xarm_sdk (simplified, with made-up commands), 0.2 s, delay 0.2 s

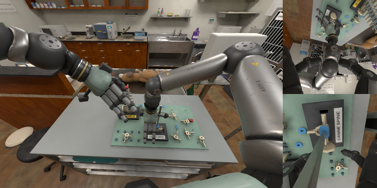R 425 -116 98, -4 2 -100, -97 24 4, 58, tips 0 -38 135, 23 101 131, 0 37 138, -23 103 129. L 406 -8 396, 7 -69 -72, 99 11 0, 38, tips 0 29 129, 23 -101 131, 0 -27 131, -23 -101 131. Base. Camera 137 -14 636, 73 -13 -67, -18 -98 0
right.set_servo_cartesian([425.2, -116.2, 97.7, 177.4, 0.6, -103.7])
right.set_gripper_position(391)
right.move_thumb(0.0, -38.3, 135.4)
right.move_index(23.0, 100.7, 130.9)
right.move_middle(0.0, 37.3, 137.6)
right.move_ring(-23.0, 102.8, 129.0)
left.set_servo_cartesian([406.0, -7.8, 395.5, -179.6, 43.7, 96.5])
left.set_gripper_position(259)
left.move_thumb(0.0, 29.1, 128.6)
left.move_index(23.0, -100.9, 130.7)
left.move_middle(0.0, -27.0, 130.6)
left.move_ring(-23.0, -100.7, 131.0)
base.move(0.0, 0.0, 0.0)

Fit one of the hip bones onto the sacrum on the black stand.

right.set_servo_cartesian([426.3, -116.1, 147.6, 176.5, 0.5, -103.3])
right.set_gripper_position(394)
right.move_thumb(0.0, -38.9, 136.1)
right.move_index(23.0, 103.2, 128.4)
right.move_middle(0.0, 37.2, 137.7)
right.move_ring(-23.0, 102.9, 128.8)
left.set_servo_cartesian([406.0, -7.8, 395.6, -179.7, 43.6, 96.5])
left.set_gripper_position(262)
left.move_thumb(0.0, 29.3, 129.3)
left.move_index(23.0, -102.8, 129.0)
left.move_middle(0.0, -27.4, 130.4)
left.move_ring(-23.0, -103.0, 128.6)
